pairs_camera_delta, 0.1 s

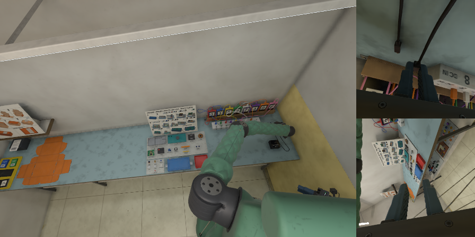R 713 412 982, -67 -21 72, 37 74 56, 24. L 805 55 1468, -11 -18 98, -94 34 -4, 10. Base. Camera 1422, -11 -51 -85

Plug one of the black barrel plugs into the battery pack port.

R: position x=+0 y=+0 z=+0 rotation rx=+0.0 ry=+0.1 rz=+0.0 | L: position x=-13 y=+4 z=-37 rotation rx=-8.1 ry=+5.0 rz=-10.8 grip=-10 | base forward=+0 left=+0 turn_left=+0.0
